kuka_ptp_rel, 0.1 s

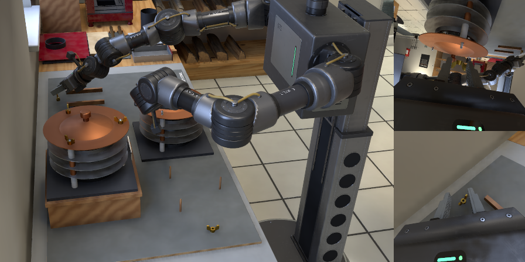R joints 82 16 -120 29 -33 -21 -37, 849 -419 59, 69 -42 -58, -52 -85 0, 38. L joints 86 27 -83 85 -53 39 51, 529 14 212, -31 -79 -53, 93 -36 0, 33. Torso joints 721. Base. Camera 770 1452 1019, -21 -82 -53, -97 22 3

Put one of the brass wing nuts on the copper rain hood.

R: PTP_REL {A1 -0.05, A2 -0.02, A3 0.00, A4 -0.13, A5 0.05, A6 0.09, A7 -0.04}
L: PTP_REL {A1 -2.35, A2 0.41, A3 0.85, A4 0.72, A5 1.86, A6 -1.18, A7 0.46}
L: GRIP(22.9)
